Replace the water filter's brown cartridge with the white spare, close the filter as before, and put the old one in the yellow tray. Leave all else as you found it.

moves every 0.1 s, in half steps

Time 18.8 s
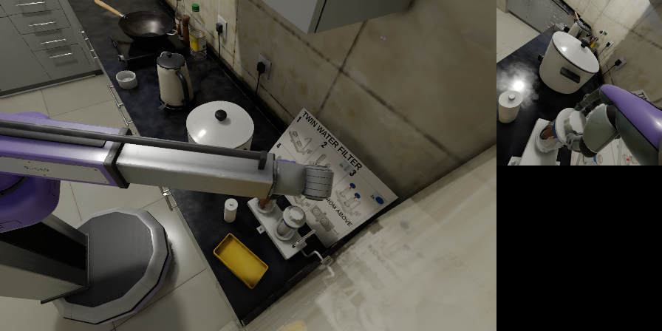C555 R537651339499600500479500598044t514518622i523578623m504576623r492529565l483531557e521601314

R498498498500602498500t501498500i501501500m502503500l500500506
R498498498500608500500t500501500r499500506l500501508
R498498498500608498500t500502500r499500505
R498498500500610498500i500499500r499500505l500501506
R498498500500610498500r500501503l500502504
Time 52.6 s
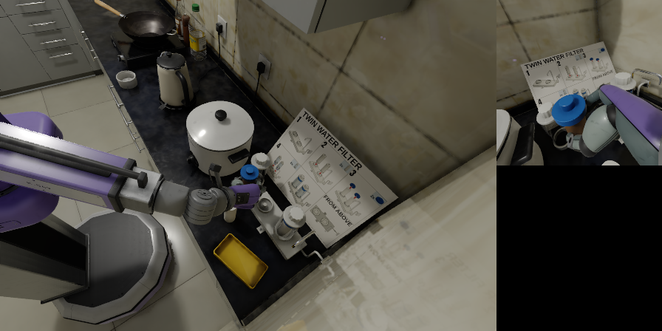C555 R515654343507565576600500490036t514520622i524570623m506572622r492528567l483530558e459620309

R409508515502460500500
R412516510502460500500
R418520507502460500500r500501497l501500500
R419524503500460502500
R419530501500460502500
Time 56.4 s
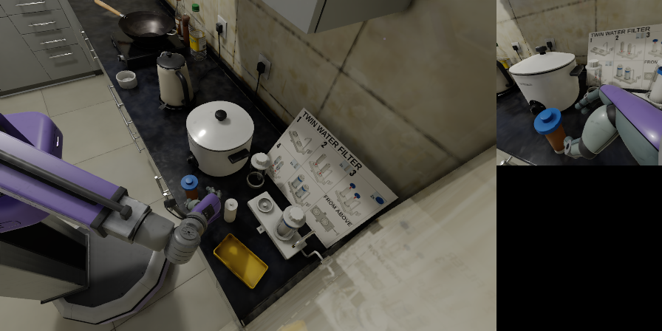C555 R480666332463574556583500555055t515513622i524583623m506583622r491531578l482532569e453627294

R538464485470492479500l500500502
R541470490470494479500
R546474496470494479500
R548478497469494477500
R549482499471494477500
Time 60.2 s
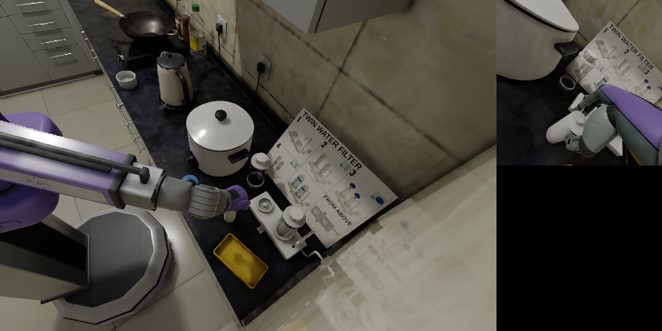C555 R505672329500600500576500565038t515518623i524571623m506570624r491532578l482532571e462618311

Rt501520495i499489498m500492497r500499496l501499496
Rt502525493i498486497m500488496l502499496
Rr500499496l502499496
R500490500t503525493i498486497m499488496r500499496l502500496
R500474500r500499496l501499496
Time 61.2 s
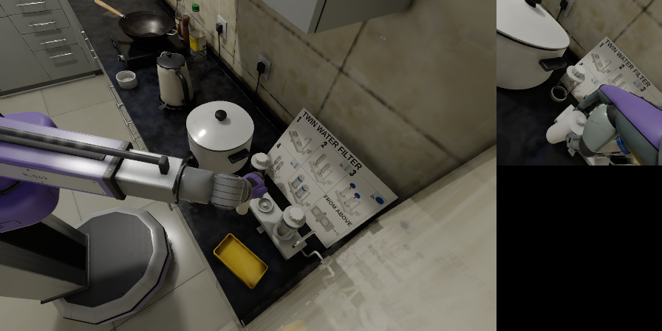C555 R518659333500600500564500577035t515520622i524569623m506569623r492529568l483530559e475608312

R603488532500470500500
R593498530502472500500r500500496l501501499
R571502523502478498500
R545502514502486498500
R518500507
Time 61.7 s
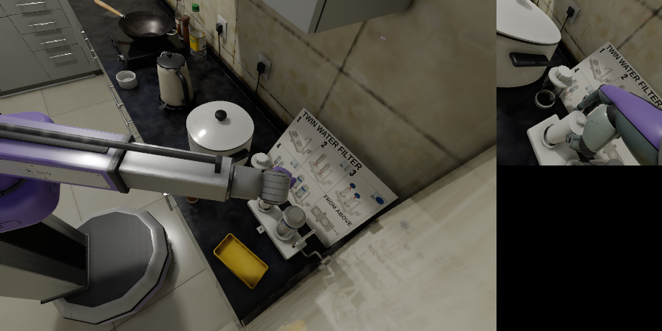C555 R537659339500600500548500588035t515520622i524569623m506569623r492528565l484531557e501607314

R502498500
hold
hold
hold
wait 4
R498504500500500502500
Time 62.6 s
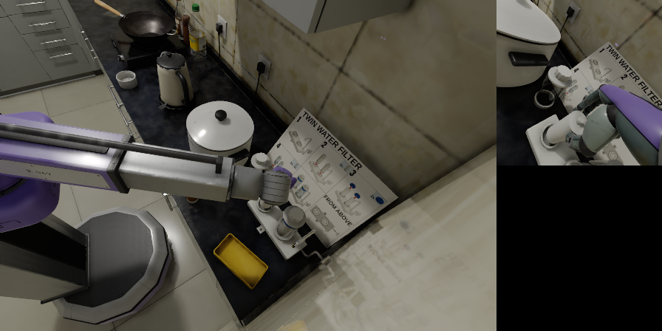C555 R537659339500600501549499587035t515520622i524569623m506569623r492528565l484531557e502608314

R500510500
R502514500500500502500
R500514500
R498512498
R498512498
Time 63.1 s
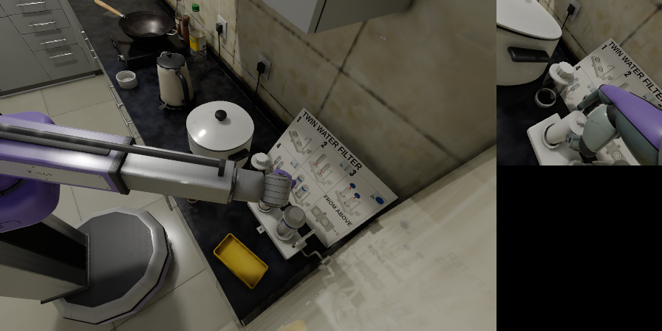C555 R537663339499600501549500587035t515520622i524569623m506569623r492528565l484531557e503611314

R498514498
R498516500
R498510500
hold
hold
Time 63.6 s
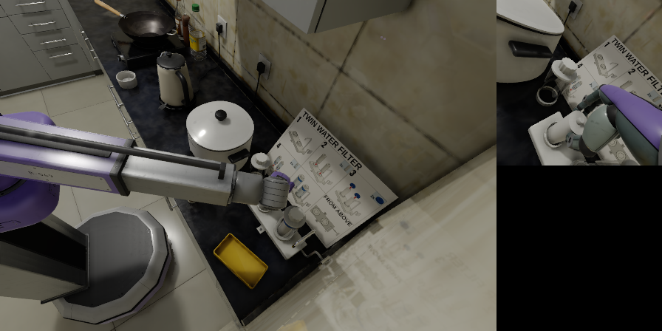C555 R537666339499600501549500587036t515519622i524570623m506570623r492528565l484531557e503613314

Rt501513497i499493499m500494498
Rt500499500i500499500m500499500r500500499
Ri500501500m500501500r500500499
Rr499500500
Rt500500499i500501500m500501500r499500500
Rt500499500i500501500m500501500r500500499
Rt500496500i500505500m500506500r501500500l500500501
R498494498t500499500m500504500r500500503l500500502
R500474498t500497500i500506500m500506500
R498450498500498500500t500495500i500507500m500507500r499500503l499500508
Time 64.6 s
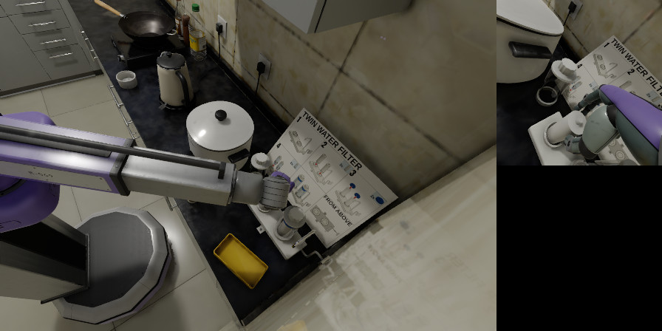C555 R537664339499600501549500587046t515515622i524576623m506576623r492528568l483531558e503612314

R478432502500490500500t500492500i500509500m500509500r499502506l499500506
R454432506500480500500t500491500i500510500m501511500r500502506l499501509
R425456510500470500500t500494500r500502506
R403488512500466500500t500498500r500501503l500501506
R388510513500464500500r500501503
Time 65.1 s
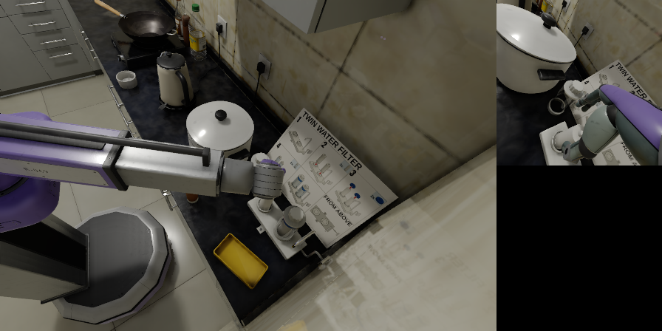C555 R524652340499600500532500595068t515506622i524588623m507589623r492531576l482532568e494602315

R386518513500466500500l500501502
R386520513500464502500l500501502
R388516513500464502500
R386510511500462502500
R388504509500462500500
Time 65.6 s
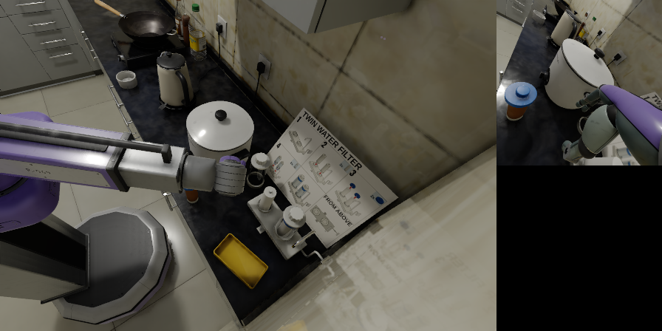C555 R496656343500600500501500600067t515506622i524588623m507589623r492531578l482532571e474605317

R388500509500462502500
R390498508500462502500
R406498507500468502500
R428498507500476502500
R460498503500486502500
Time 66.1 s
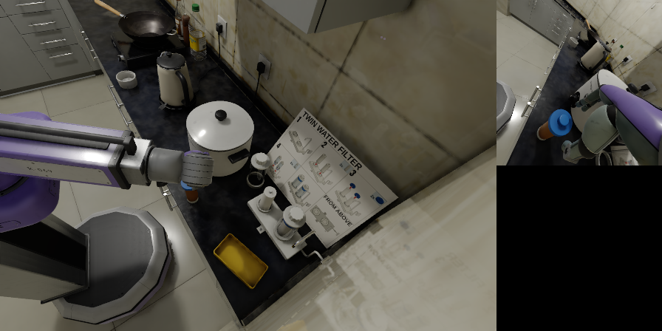C555 R471656345501600500473500596067t515506622i524588623m507589623r492531578l482532571e457605321

R484500501
hold
hold
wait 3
R500500500
hold
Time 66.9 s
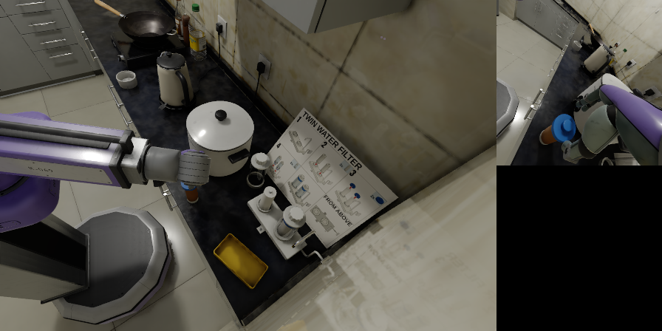C555 R469656346500600500471500596067t515506622i524588623m507589623r492531578l482532571e456605321

hold
hold
R498514500
R496532501
R496542501
R498542500
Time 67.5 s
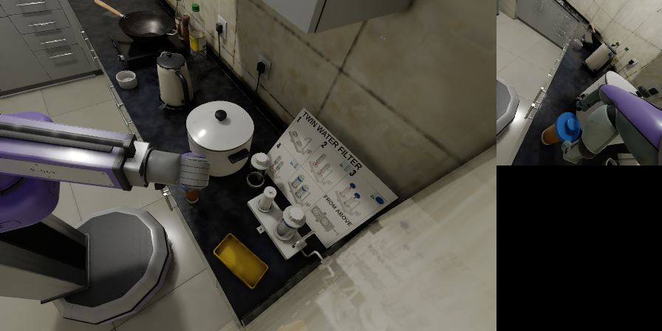C555 R469662346500600500470500596067t515506622i524588623m507589623r492531578l482532571e456610322

R498534500
R498526498
R498512498
R500504498
hold
hold
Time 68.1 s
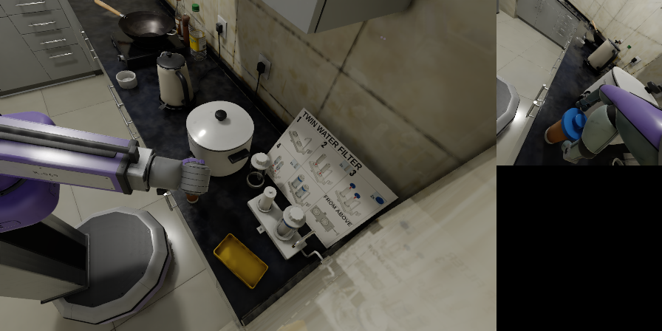C555 R469668346500600500470500596067t515506622i524588623m507589623r492531578l482532571e456614321

Rt500503500i500499500m500497500
Rt500505500i500498500m500495500
Ri500497500
Ri500496500m500495500
Rt500502500i500496500m500495500
Rt500502500i500496500m500495500
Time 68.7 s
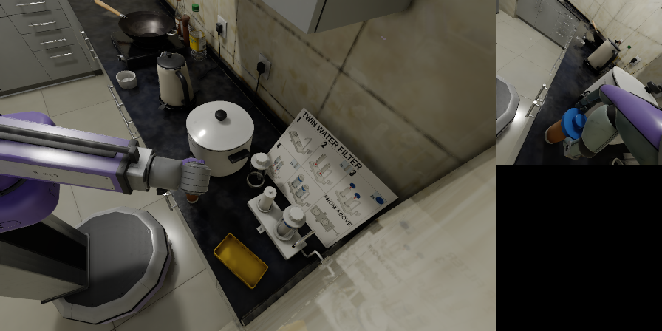C555 R469668346500600500471500596057t515511622i524584623m507582623r492531578l482532571e456614321

Rt500502500i500496500m500494500
Rt500503500i500496500m500494500
Rt500499500i500496500m500499500
Ri500496500
Ri500496500
Rt500503500i500499500m500498499
Rt500508499i499498500m500495499r500499498l501500499
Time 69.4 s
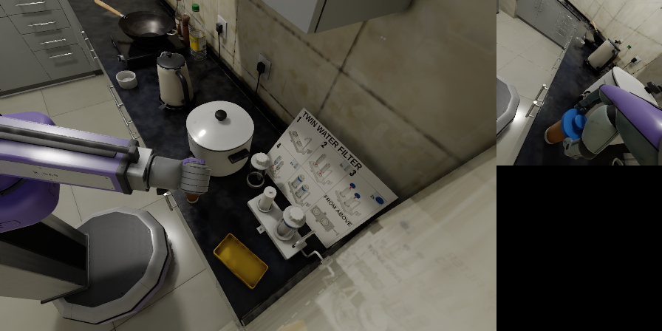C555 R469668346500600500471500596052t515511622i524578623m507579623r492531578l482532571e456614321

Rt501513498i499496499m500493498r500499496l501499496
Rt501514498i499494499m499492498l502499496
Rt500512498i499493499r500499496l502499496
R500490500r500499496l502500496
R500474500r500499496l501499496
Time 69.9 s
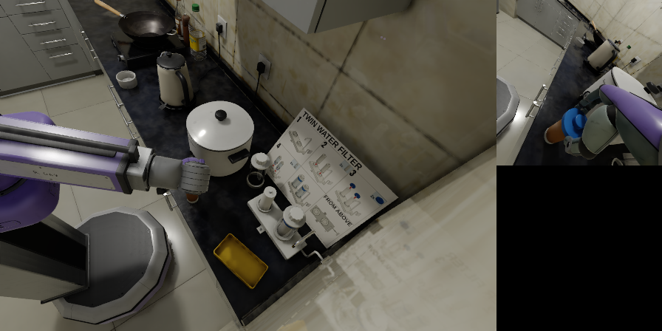C555 R469666346500600500471500596049t515514622i523578623m506578623r492530573l483531564e456614322

R518466499500506500500r500499496l501499496
R552470494500516500500r500499496l501499496
R584474491500524500500
R597476488500528500500r500499496l500500497
R604476489500530500500
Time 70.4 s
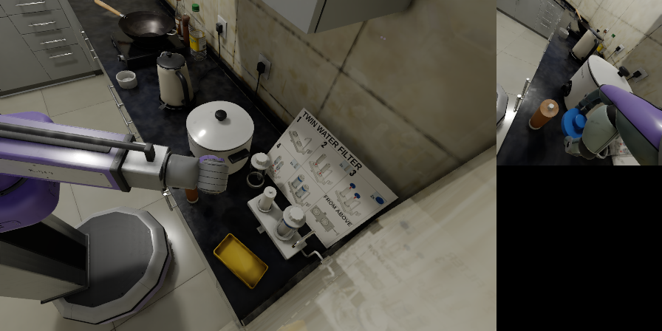C555 R486659344499600500487500599049t515514622i523578623m506578623r492528568l484530559e466608319

R604478489500530498500r500499496
R603478487500530498500
R605478487502532498500t499512498m501492499r500500497l500501499
R605480487502532498500
R605484485500532498500
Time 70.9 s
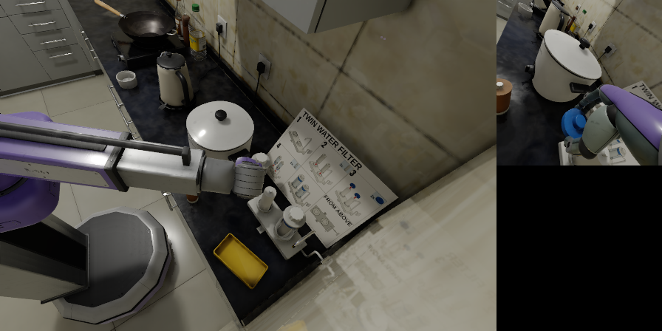C555 R513654342499600500514500599049t514514622i523578623m507578623r492528565l483531557e486604316

R605490485500532498500
R605498485500534498500r500501498
R593506487500530498500
R572512491500524498500
R544510496499514496500
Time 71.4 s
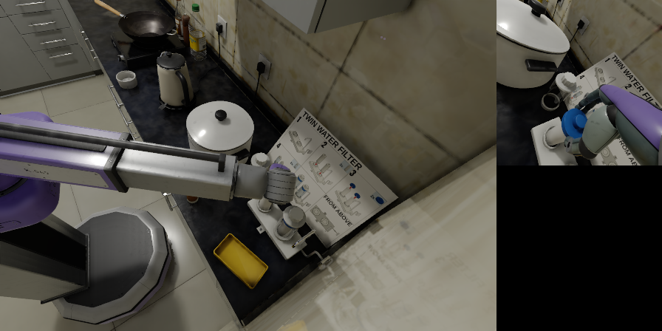C555 R536655339499600500538500593049t514514622i524578623m507579623r492529564l483531557e503604313

hold
R502500502500502498500
Rt501512498m499492498
hold
hold
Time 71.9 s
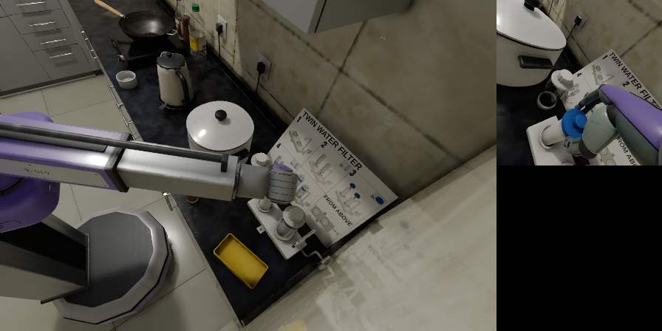C555 R537656339500600500539500592049t514514622i523578623m506578623r493529564l483531557e504605314

R498506498
R496512501
R498516500
R498516500
R498516498
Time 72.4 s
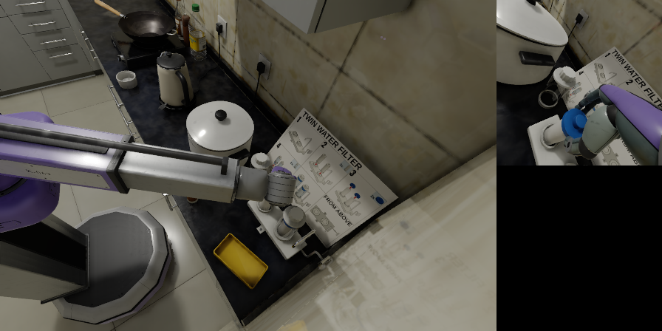C555 R537660339500600500539500592049t515514622i523578623m506578623r493529564l483531557e504608314

R498514498
R498508498
hold
R498500500
hold
hold
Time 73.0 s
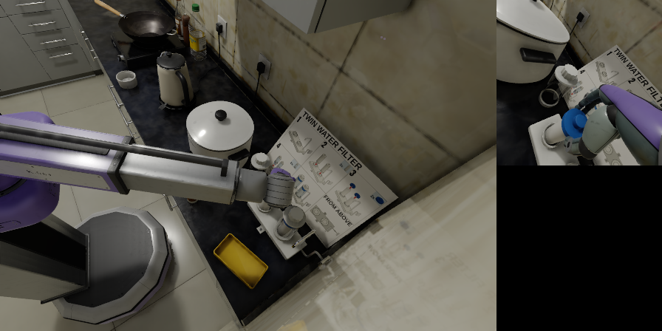C555 R537661339500600500539500592050t515514622i523578623m506578623r493529564l483531557e504609314

R500498500t501506499i500497500m500496499
Rt500501500i500501500m500501500r500500501
Rt500499500r500500501
R498498498r500500499
Rt500499500i500501500m500501500r500500499
Rt500499500
Rt500495500i500505500m500506500r500500501
R498496500t500492499i500509500m500508500r499500503l499501504
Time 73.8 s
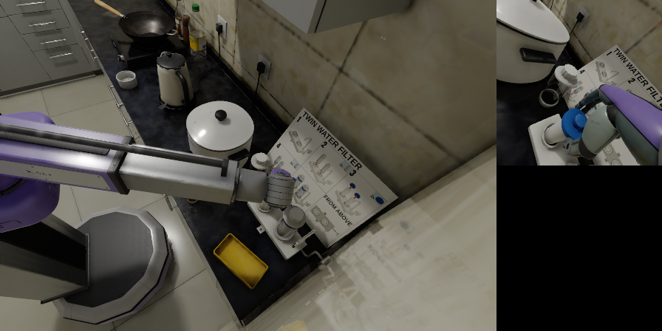C555 R537661339500600500539500592055t515511622i524581623m506582623r493529565l483531557e504609314

R498478500t500495500i500508500r499501509l500500508
R498456502l500499508
R495438515500504500500t500501500r500501506l500501508
R490432534500508500500r500501503
R485446562500510500500r500501503l500502504
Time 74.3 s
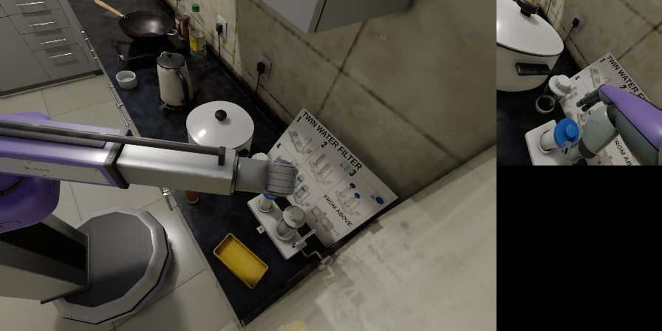C555 R536650342500600500542500591067t515506622i524589623m506588623r492530575l482532567e503600317

R483468583500512500500r499501503
R481486595500512500500
R479496595502512500500l500500502
R484502576502508500500
R488502557
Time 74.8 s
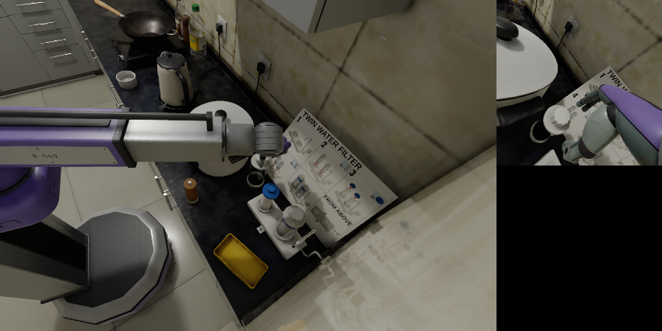C555 R532647364500600500550500586067t515507622i524589623m506588623r491531578l482532570e496597336

R493500530500502500500
R496500511
hold
hold
hold
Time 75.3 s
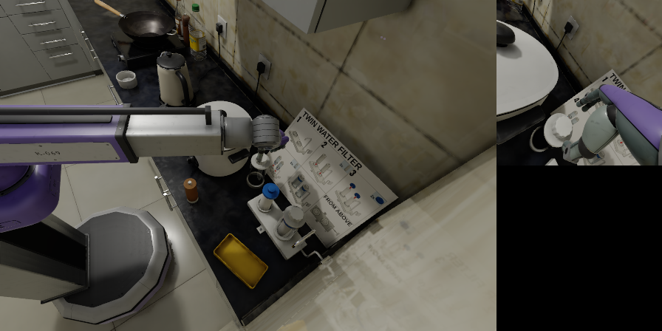C555 R531647368499600500551500586067t515507622i524589623m506588623r491531578l482532570e495597340

R494512501t500503500i500495500m500497500
R489528504t500505500i500493500m500495500
R491540504i500493500
R494542501i500496500m500495500
R498536498t500502500
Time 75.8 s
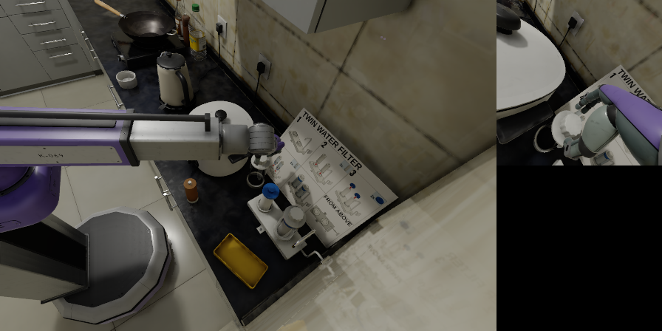C555 R530656369499600500551500586056t515511622i524581623m506583623r491531578l482532570e494604340

R498526498t500502500
Rt500503500
Ri500497500m500497499
R500498498t500499500i500499500m500499500
Rt500501500
Ri500501500
Rt500503500i500496500m500497500
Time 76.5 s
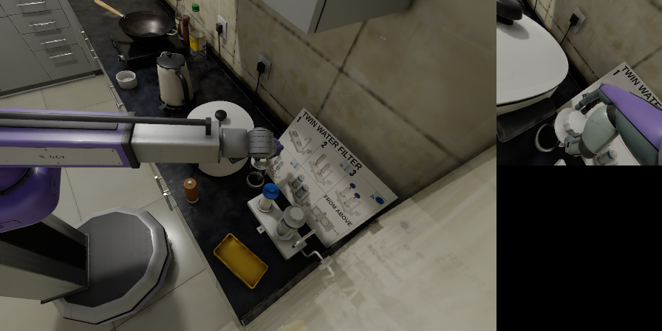C555 R530658369499600500551500586051t515514622i524580623m506580623r491531578l482532570e494607340

Rt500506500i500492500m500493500
Rt500509500i500489500m500490500
Rt500510500i500496500m500495500
Ri500499500m500495500
Rt500504498i499495499m500496498
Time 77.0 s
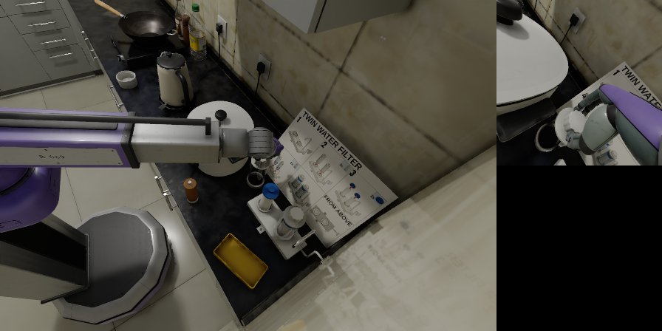C555 R530658369500600500551500586037t515521623i524573623m506572623r491531578l482532570e494607340

Rt502521493i498485497m500486495r500499496l501500498
Rt504535484i498477494m500479491l502499496
R498488500t503530489i498483496m500485495
R498472498t503531488i498481495m499483494r501499496l502499496
R497446492r501499496l501499496
R496420480i498480496r500499496
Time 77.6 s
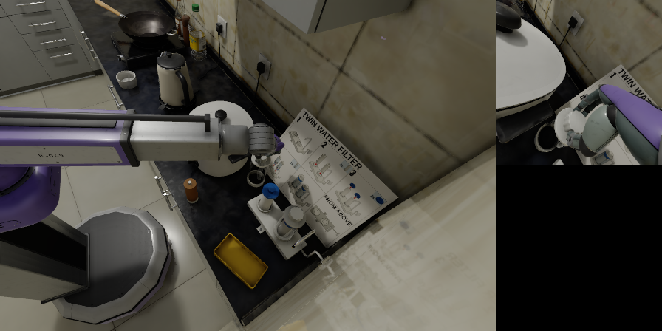C555 R530653368500600500551500586033t515522622i524570623m506569622r492530573l483531564e494603340

R492400469t504534486i498479495m500482493r500499496l501499496
R489392461t505538484i497477494m500480492r500499496l501500496
R482392457t505538483r500499496
R477394453t504535485i497479494m499482493r500499496
R474398448500502500500t504532488i498482495m498484494r500499496l500501498
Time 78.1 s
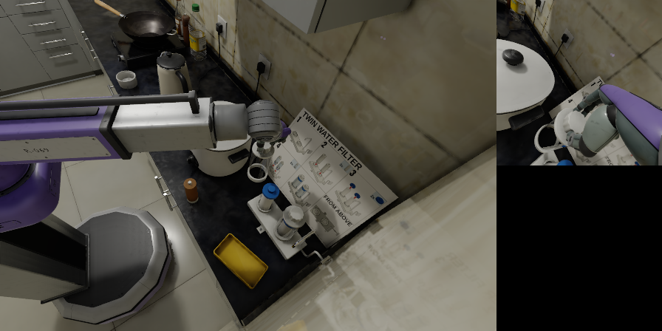C555 R526627359500600500551500586033t515521622i524570623m507569622r492528568l484530559e490581332

R481402442t503528490i498483496m499485495r500500496
R504426436500502500500t503526491i497485496m499487495
R541460425t503524492i497485497m500488496
R564490427t503523493i498486497r500501498
R561508444t503524493
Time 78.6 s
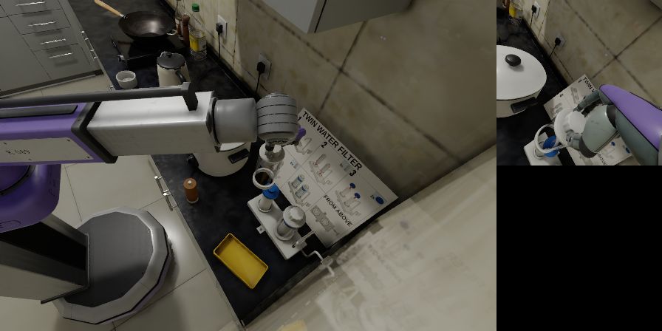C555 R531613343500600500552500585034t515521622i524570623m506569623r492528565l484531557e495568318

R541510468500502500500t503525492i498485497r500501498
R518504487t503527491
Rt503528491i498484497m499487496
Rt503529490i498483496m499486495
hold
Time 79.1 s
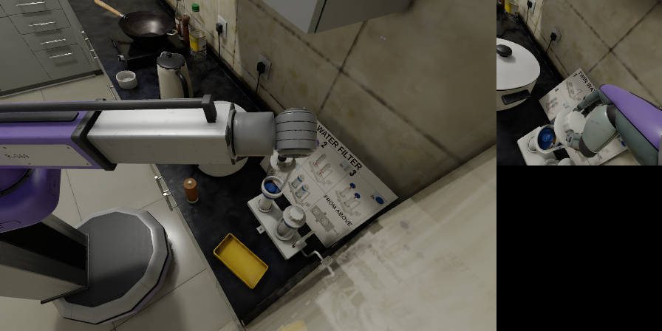C555 R537614339500600500553500585033t515521622i524570623m506569623r492529565l483531556e501569315

Rt503527491i498484496m500487495
Rt503526492i498485497m500488496
hold
hold
R496496499t503524493i498486497m500489496
Rt503523493
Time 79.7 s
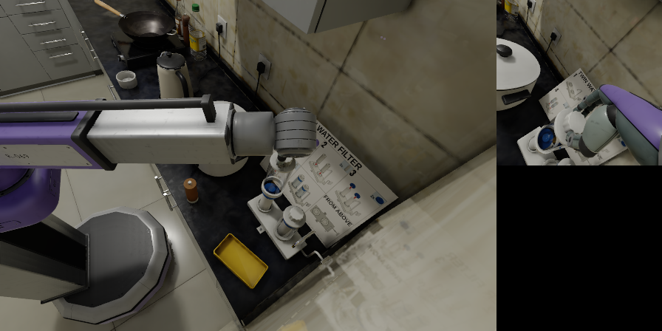C555 R537614339500600500553500585034t515521622i524570623m506569623r492529565l483531556e501569315

Rt502522494i499487497m500490496
Rt502521494
R500500500t502523493
R500508502t503526492i498486497m499489496
R502520502502500500500t503530490i498484496m499487495
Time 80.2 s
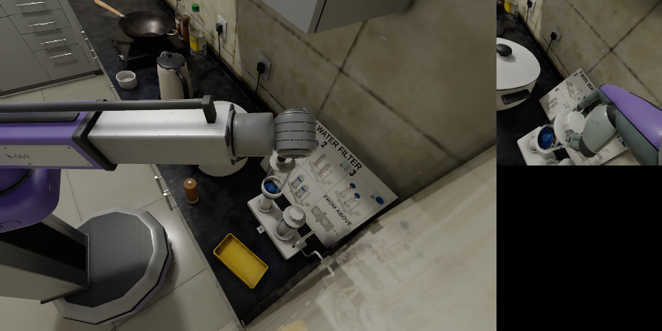C555 R537616339500600500553500585034t516520622i524570623m506569623r492529565l483531556e501570315

R500528502t503532488i497482495m499485494
R500534500502498500500
R498542498500492500500t504532488
R498550498500486500500t504533487i498481495
R496554501500478500500t504533488
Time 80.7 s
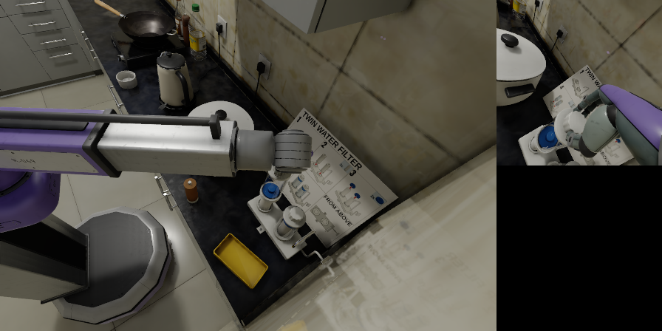C555 R537627339500600501547499588033t515521621i524570623m505568623r492529565l483531556e502579314

R496560501500474500500t503531489i498482496
R498562498500474500500
R498564498500474500500t503529490i498483496m500487495
R498560500500480500500t503527491i498484496m500488496
R496552501500484500500t502525492i498485496m500489496
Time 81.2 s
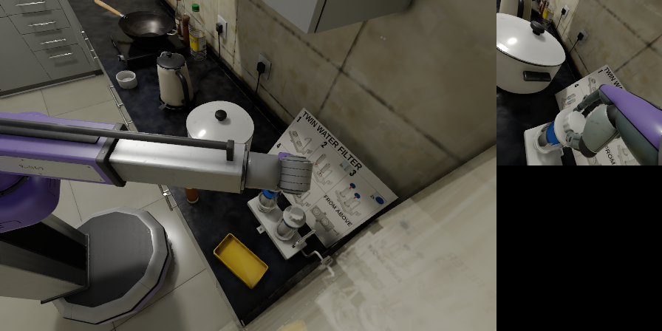C555 R537643339499600501527499596033t515521622i524570623m505568623r492529565l483531556e508593313

R496538501500478500500t502524493i498486497m500490497
R498520500500470500500t502523493
R498510500500470500500t502526492i499485497m500489496
R498506498500478500500
R498502498500500500500t502527491i498484496m500487495
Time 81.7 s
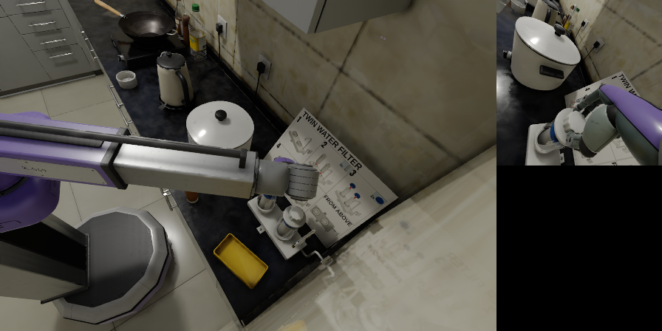C555 R537648339499600501507499600034t515521622i524570623m506569623r492529565l483531556e514599313

R498500498500524500500
R498500498500538500500
R498500498500540500500t503529490i498483496
R498498498500540498500t504530490i498482496m500486495
R498500498500540498500
